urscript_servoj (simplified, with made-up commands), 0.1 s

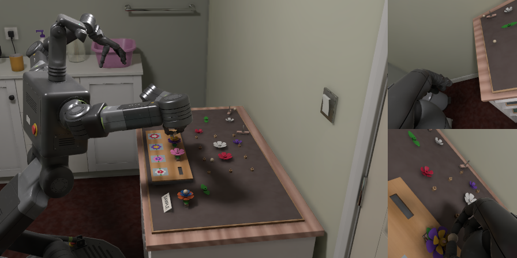R joints 116 45 -108 129 -120 80 -85, 453 -150 83, 0 -1 -100, 99 -11 0, 3, tips 17 33 106, 18 59 108, 6 45 63, -11 43 56, -22 41 51. L joints 118 79 -70 122 -91 95 -137, 401 338 264, 0 0 -100, -100 0 0, 96, tips 15 12 123, 21 -106 124, 4 -106 125, -13 -107 122, -28 -104 102. Torso joints 202. Base. Camera -379 -1551 893, 50 75 -43, 84 -54 2
right: servoj([2.0324, 0.7910, -1.8866, 2.2581, -2.1015, 1.3878, -1.4879])
right: rq_move(246)
right: set_thumb([0.017, 0.033, 0.106])
right: set_index([0.018, 0.059, 0.108])
right: set_middle([0.006, 0.045, 0.063])
right: set_ring([-0.011, 0.043, 0.056])
right: set_little([-0.022, 0.041, 0.051])
left: servoj([2.0590, 1.3827, -1.2230, 2.1375, -1.5879, 1.6503, -2.3981])
left: rq_move(0)
left: set_thumb([0.015, 0.012, 0.123])
left: set_index([0.021, -0.106, 0.124])
left: set_middle([0.004, -0.106, 0.125])
left: set_ring([-0.013, -0.107, 0.122])
left: set_little([-0.028, -0.104, 0.102])
set_torso([0.202])
set_base([0.000, 0.000, 0.0000])

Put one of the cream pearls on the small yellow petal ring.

right: servoj([2.0258, 0.7889, -1.8880, 2.2590, -2.1067, 1.3832, -1.4847])
right: rq_move(255)
right: set_thumb([0.017, 0.038, 0.103])
right: set_index([0.019, 0.053, 0.104])
right: set_little([-0.021, 0.041, 0.052])
set_base([0.000, 0.000, 0.0001])
